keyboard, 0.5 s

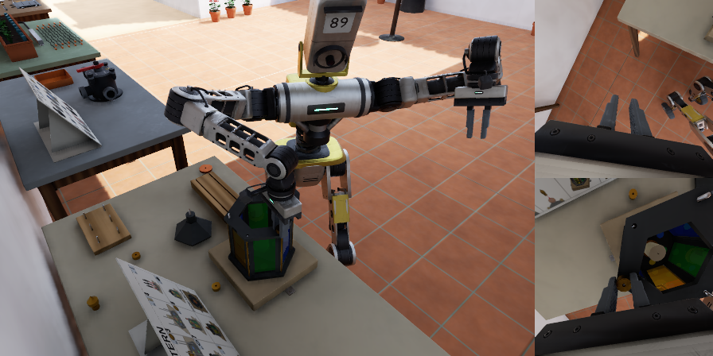R 23 655 626, 0 100 0, -50 0 87, 22. L 543 485 799, 5 92 -39, -79 27 55, 20. Base. Camera 873, -1 62 79, 100 1 0

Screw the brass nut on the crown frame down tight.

R> z14
